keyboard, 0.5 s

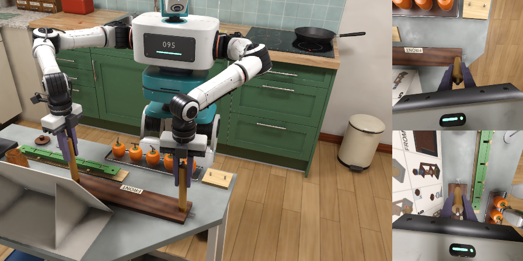R -398 667 887, 0 100 0, 41 0 91, 24. L -17 668 766, 0 100 0, 99 0 -13, 24. Base. Camera 806, 2 53 85, 100 -3 0

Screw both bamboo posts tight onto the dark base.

R> e55 x10 L> f1 e57 x10
